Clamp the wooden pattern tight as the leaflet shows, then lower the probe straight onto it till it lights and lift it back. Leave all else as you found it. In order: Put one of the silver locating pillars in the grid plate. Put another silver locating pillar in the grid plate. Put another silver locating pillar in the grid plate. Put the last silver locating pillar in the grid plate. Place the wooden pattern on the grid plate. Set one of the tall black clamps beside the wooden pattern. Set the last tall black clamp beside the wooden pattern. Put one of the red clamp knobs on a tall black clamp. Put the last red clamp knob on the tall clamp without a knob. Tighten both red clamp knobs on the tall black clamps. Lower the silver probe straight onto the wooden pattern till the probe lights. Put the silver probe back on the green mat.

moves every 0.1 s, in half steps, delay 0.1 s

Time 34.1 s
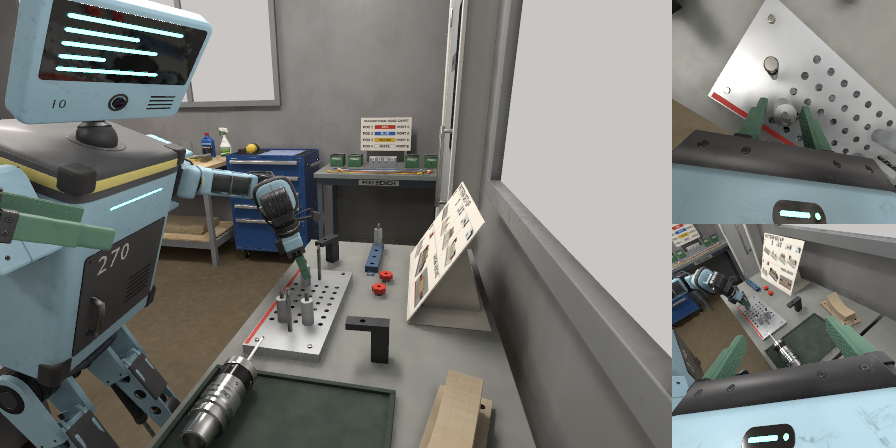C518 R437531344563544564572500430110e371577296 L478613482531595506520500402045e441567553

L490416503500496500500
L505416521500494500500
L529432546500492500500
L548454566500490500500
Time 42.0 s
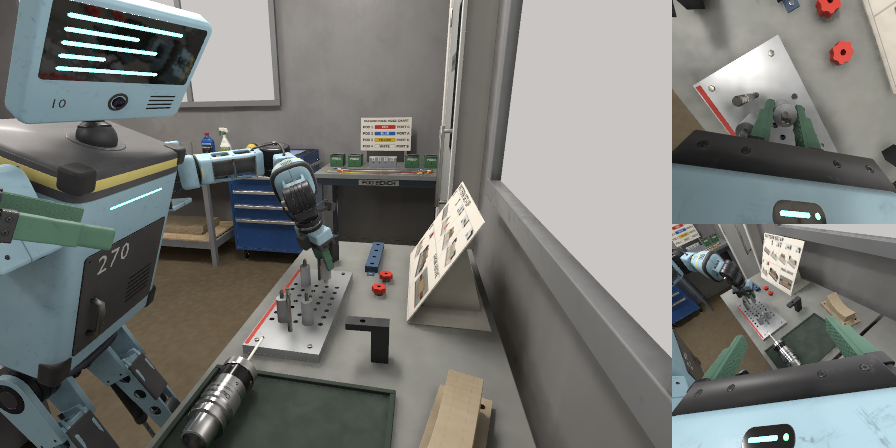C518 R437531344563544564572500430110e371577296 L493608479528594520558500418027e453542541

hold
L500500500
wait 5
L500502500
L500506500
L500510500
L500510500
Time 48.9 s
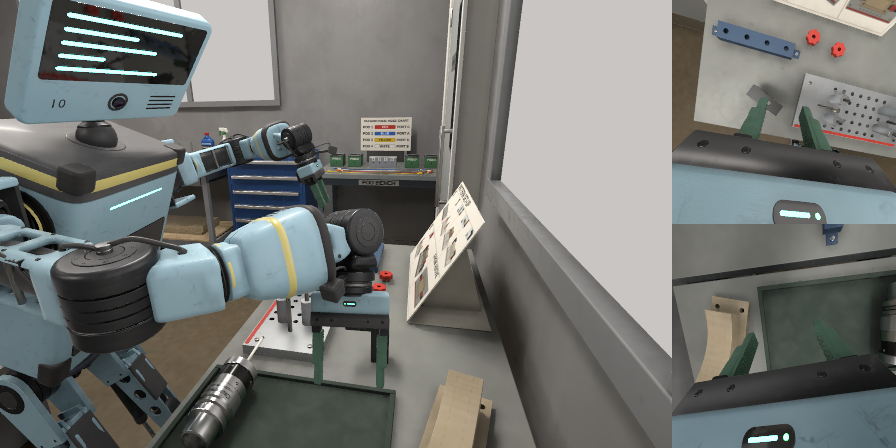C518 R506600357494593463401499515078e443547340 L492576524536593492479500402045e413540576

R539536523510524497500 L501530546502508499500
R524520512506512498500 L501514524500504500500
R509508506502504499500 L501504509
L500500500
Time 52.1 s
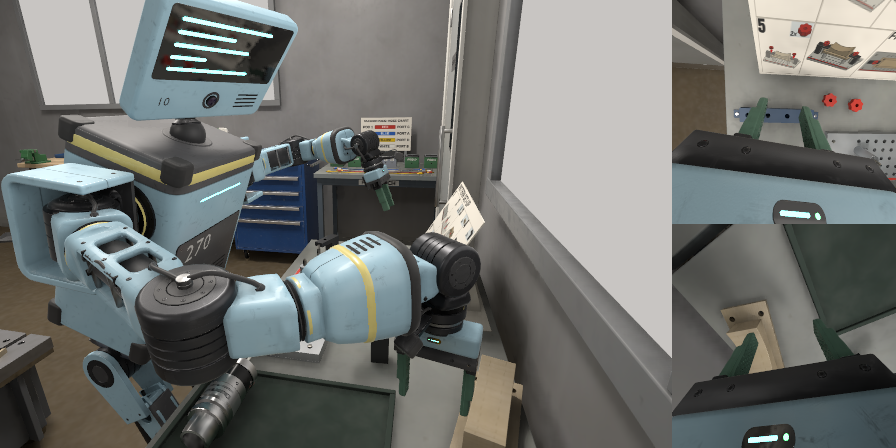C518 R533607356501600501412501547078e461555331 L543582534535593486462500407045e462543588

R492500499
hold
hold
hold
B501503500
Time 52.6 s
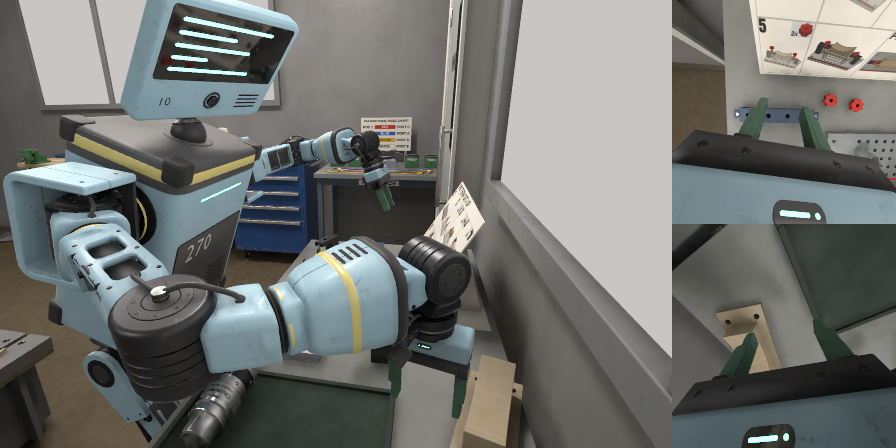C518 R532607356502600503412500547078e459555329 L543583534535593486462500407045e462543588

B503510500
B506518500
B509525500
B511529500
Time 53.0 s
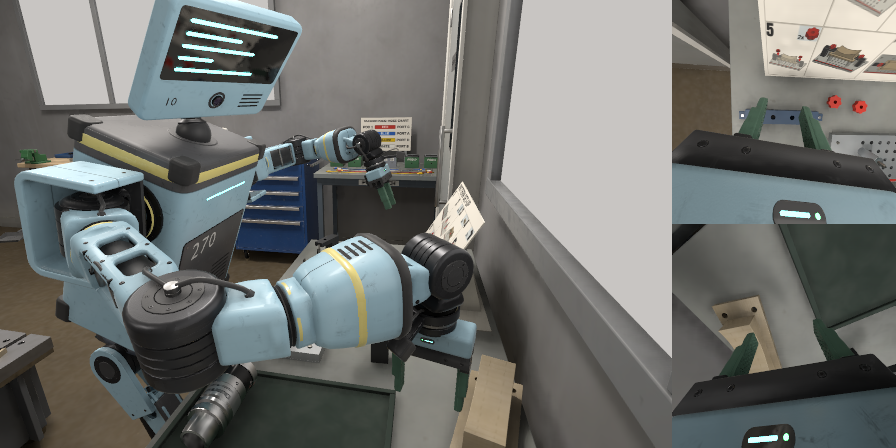C518 R535607362502600503412500547078e463555336 L547582540535593486462500407045e466543594

B511531500
B510529500
B509525499
B507519499
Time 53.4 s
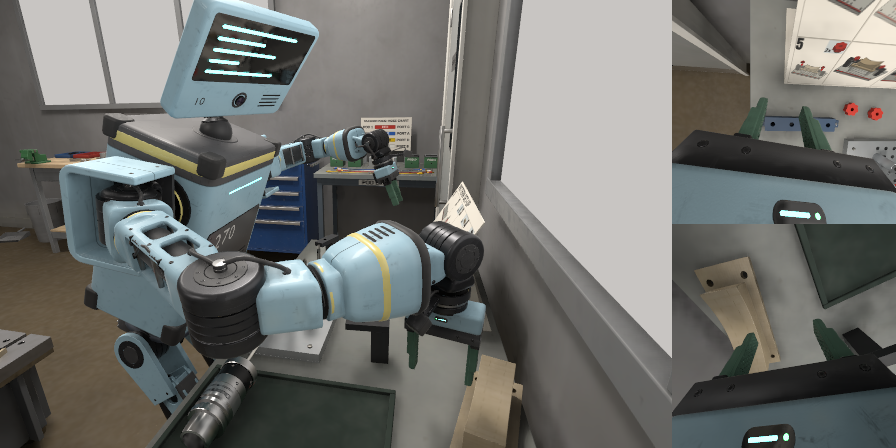C518 R542607373501600503412500547078e468555345 L553583551535593486462500407045e472543603

B504511500
hold
hold
R473496497502500499500 B500500500
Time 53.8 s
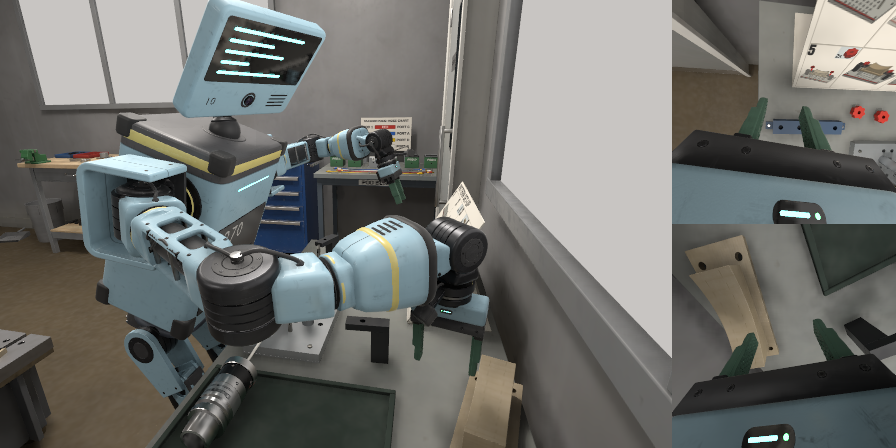C518 R544607376501600503412500547078e472555349 L556583554535593486462500407045e475543608

R450494502503500498500
R432490505506500495500
R434486501509502496500
R478486487510502497500
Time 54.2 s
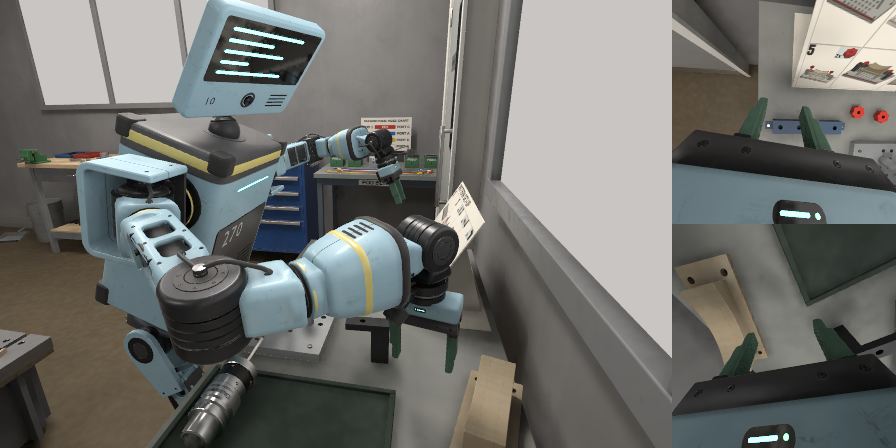C518 R533605377504600506412501547078e464556343 L556583554535593486462500407045e475543608

R534486475510500497500
R579488469511500495500
R600490471514502492500
R597500474512502493500
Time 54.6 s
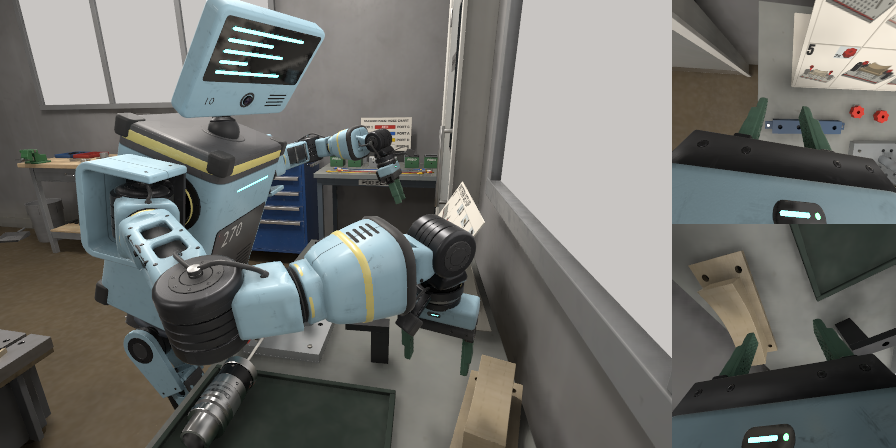C518 R542602371508599514412500548078e463555342 L556583554535593486462500407045e475543608

R590508474511500495500
R573516481508500494500
R551524488506502495500
R527524493
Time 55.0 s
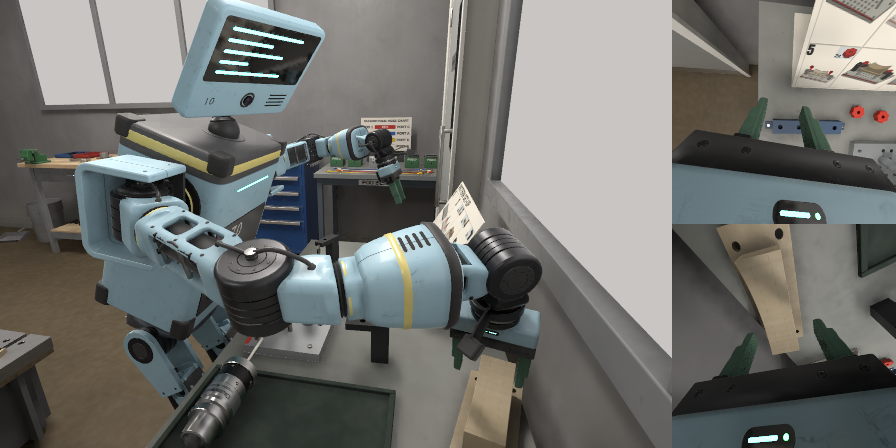C518 R561605366512597523413499548078e478556357 L556583554535593486462500407045e475543608

R512516496
R504506499499500498500
hold
hold
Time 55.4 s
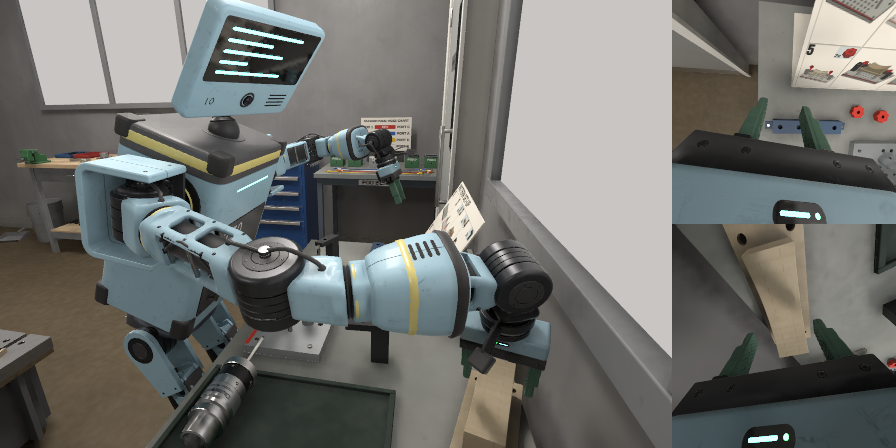C518 R563607366513597523413500549078e479556358 L556583554535593486462500407045e475543608

hold
R500502500
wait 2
R500502500
R498514501
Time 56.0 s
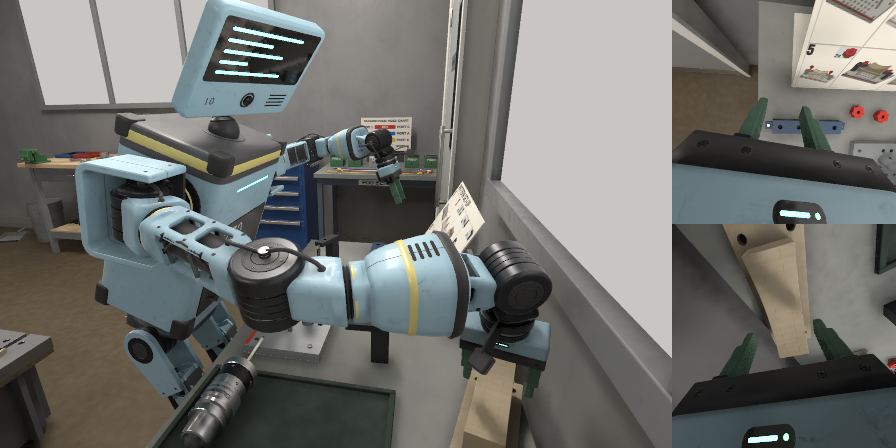C518 R563608366513597523413500549078e479556358 L556583554535593486462500407045e475543608

R497528502
R498542504
R498548504
R500550503
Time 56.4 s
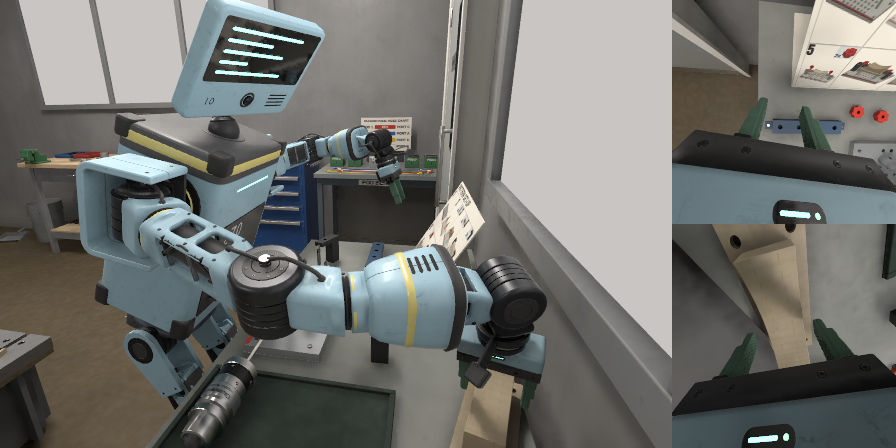C518 R562616367513597523413500549078e479560359 L556583554535593486462500407045e475543608

R501548502
R501536502
R498526501
R500514500
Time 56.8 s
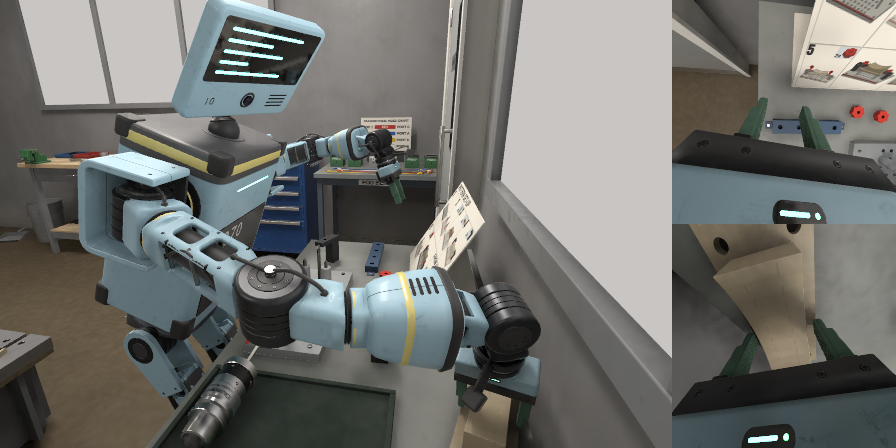C518 R562624367513597523413500549078e479564360 L556583554535593486462500407045e475543608

hold
hold
R500500500500502500460
R500500500500502500460
R500500500500500500460
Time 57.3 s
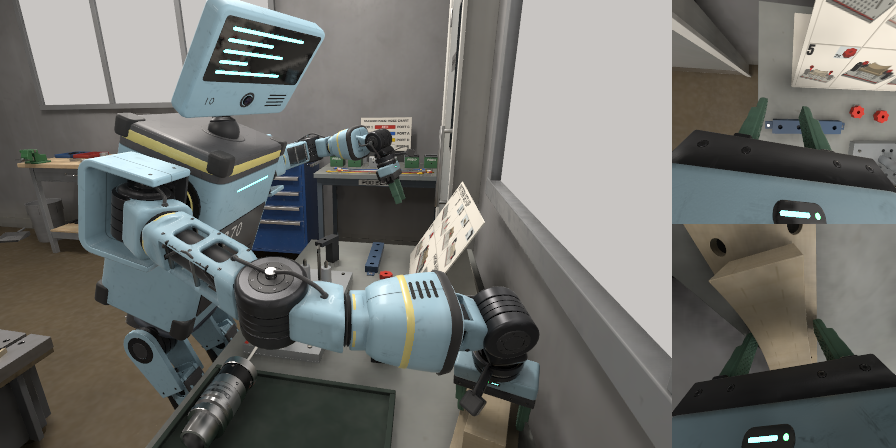C518 R562625367513597522413500549065e479564360 L556583554535593486462500407045e475543608

R500500500500500500460
R500500500500500500490
R500500500500500500490
R500500500500500500490
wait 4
R500476500500496500500
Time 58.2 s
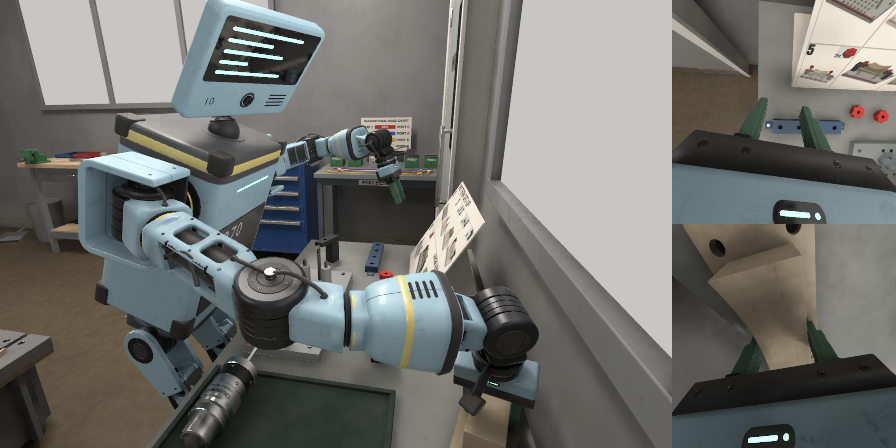C518 R562625367513597522413500549056e479564360 L556583554535593486462500407045e475543608

R497448502500492500500
R483420515502476499500
R464408529500456500500
R447412543499442498500
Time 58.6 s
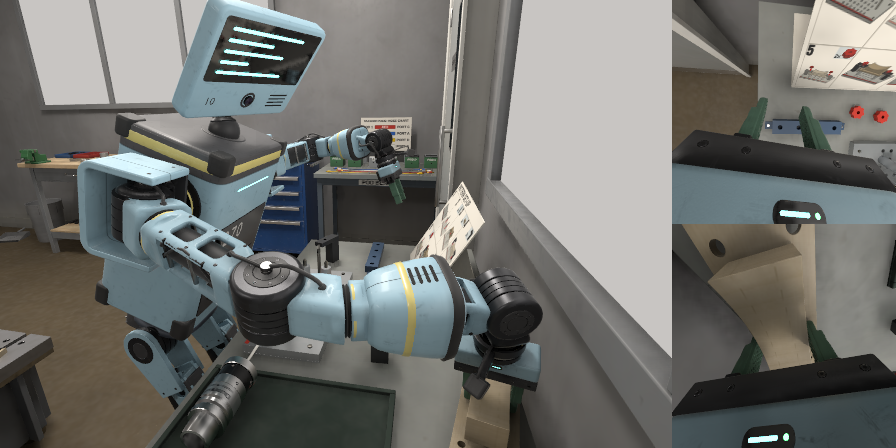C518 R559613369510597524407500537056e477559356 L556583554535593486462500407045e475543608

R435424553500436500500
R426438559500432500500
R424444563500426500500
R424450563500424500500
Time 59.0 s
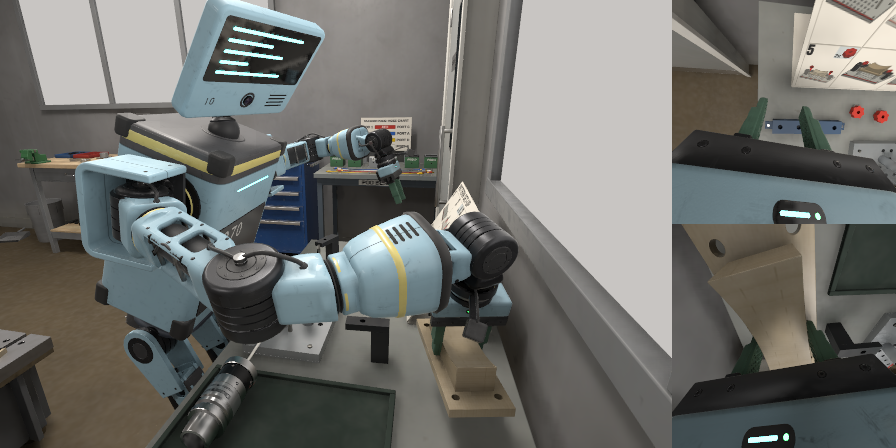C518 R547599379500597526400501496056e473555351 L556583554535593486462500407045e475543608

R425454560500424500500
R426460559501422502500e496476495
R429464559501422502500e500460497
R429464559500422500500e503448500
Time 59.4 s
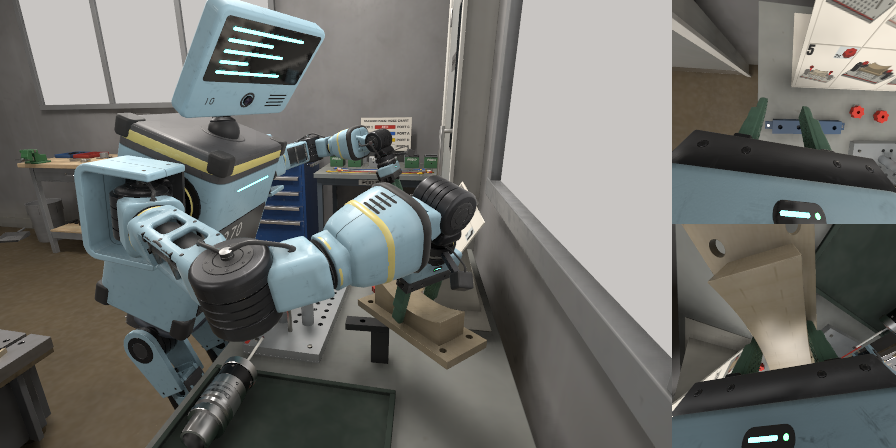C518 R531590392486597521419501442056e471552349 L556583554535593486462500407045e475543608

R431468558498424501500e504446505
R432470560498424501500e509448513
R435474560500424500500e513452518
R437478563500422500500e519452526
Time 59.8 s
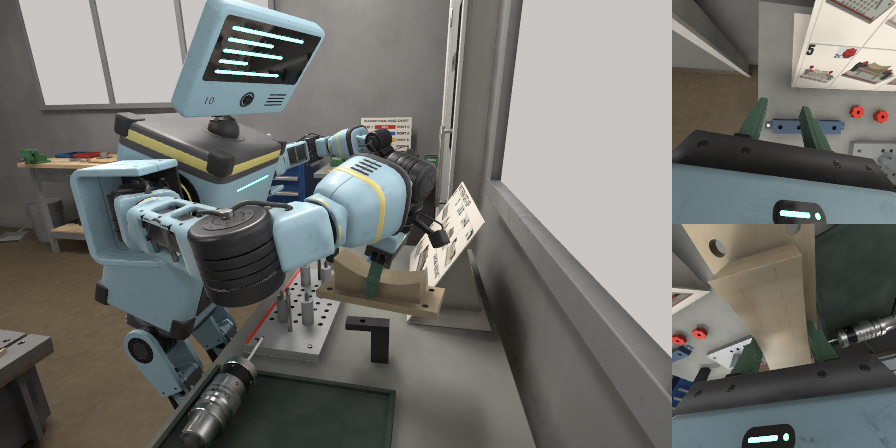C518 R514583407476597507471500404056e473538351 L556583554535593486462500407045e475543608

R438480565500422500500e524458532
R438482568498424501500e525450541
R439486569500426503500e528454549
R441492575500424500500e534470557
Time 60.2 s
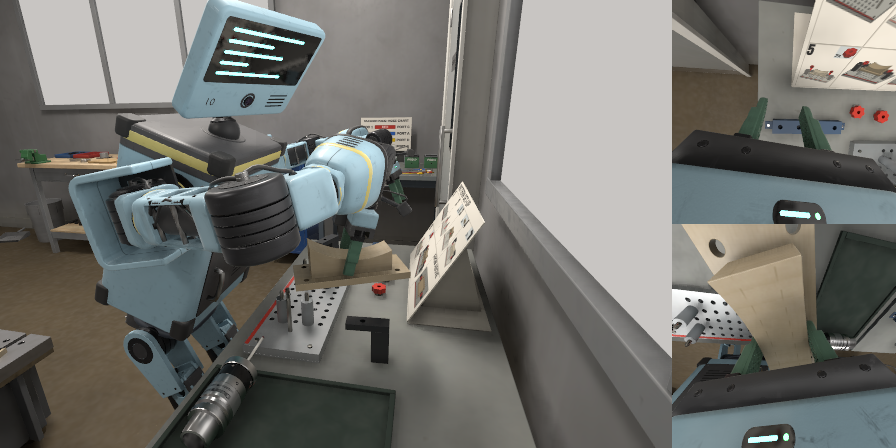C518 R503580419475597494521500402056e477531357 L556583554535593486462500407045e475543608

R442500580500424500500e538472569
R445502585500426500500e538468579
R445512587500430503500e539480588
R447518591500432500500
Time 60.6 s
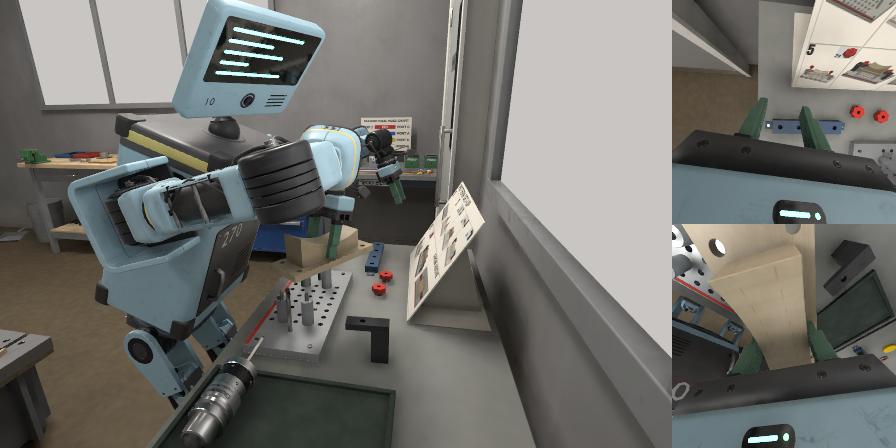C518 R490580436482597482571500430056e485524371 L556583554535593486462500407045e475543608

R451528585500438500500
R460540571500450500500
R471548551501462502500
R484550526501480502500
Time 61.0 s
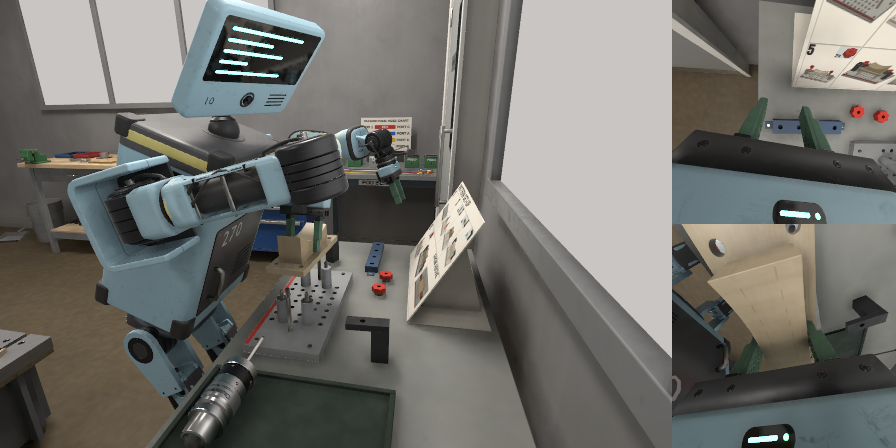C518 R480586454493597475595499469056e493525392 L556583554535593486462500407045e475543608

R496542508
R502526499500500500500
R502510499
hold
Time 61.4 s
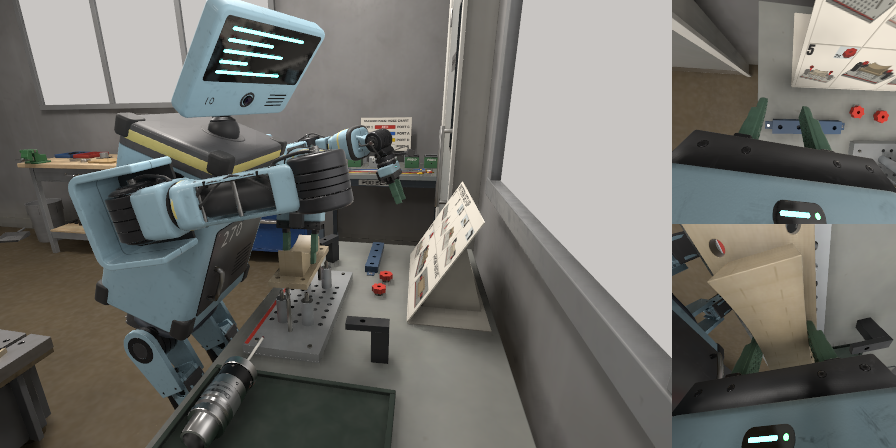C518 R478596457494597475598500479056e495531397 L556583554535593486462500407045e475543608

hold
R500498500
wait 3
R502498499
R506500495500502500500
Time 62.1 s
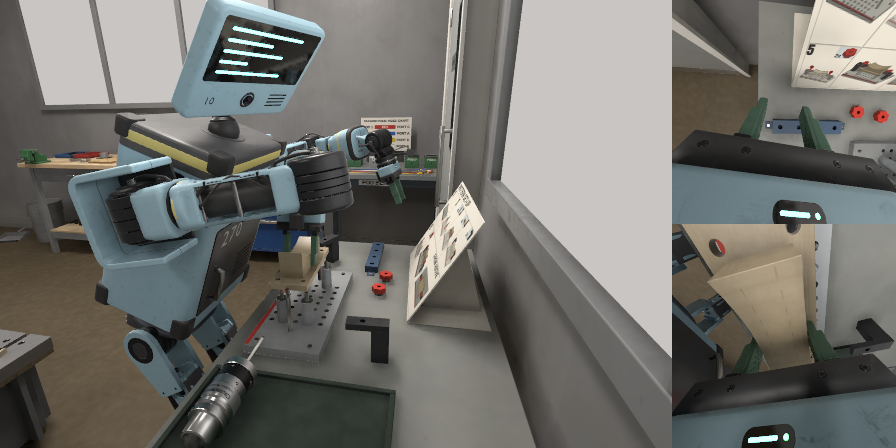C518 R478596457494597475598500478056e495531397 L556583554535593486462500407045e475543608

R508500494
R508500494498502501500
R508500494498502501500
R505504496
